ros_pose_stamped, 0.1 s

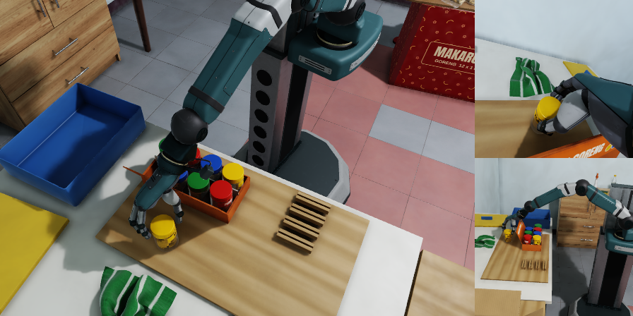R 55 -759 874, 27 -16 -95, -41 -91 3, 59, tips 15 10 125, 22 84 126, 4 84 126. Base. Camera 429 -975 1632, -37 49 -79, 79 61 0
pose: {position: {x: 0.0550, y: -0.7588, z: 0.8744}, orientation: {x: 0.965, y: -0.207, z: 0.153, w: 0.051}}
gripper: {position: 0.0588}
thumb: {thumb_x: 0.0155, thumb_y: 0.0099, thumb_z: 0.1247}
index: {index_x: 0.0215, index_y: 0.0838, index_z: 0.1259}
middle: {middle_x: 0.0040, middle_y: 0.0835, middle_z: 0.1259}
base: {forward: 0.0000, left: 0.0000, turn_left: 0.000}

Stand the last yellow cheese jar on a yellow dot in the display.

pose: {position: {x: 0.0547, y: -0.7585, z: 0.8704}, orientation: {x: 0.965, y: -0.207, z: 0.152, w: 0.051}}
gripper: {position: 0.0340}
thumb: {thumb_x: 0.0154, thumb_y: 0.0171, thumb_z: 0.1242}
index: {index_x: 0.0216, index_y: 0.0757, index_z: 0.1259}
middle: {middle_x: 0.0040, middle_y: 0.0747, middle_z: 0.1259}
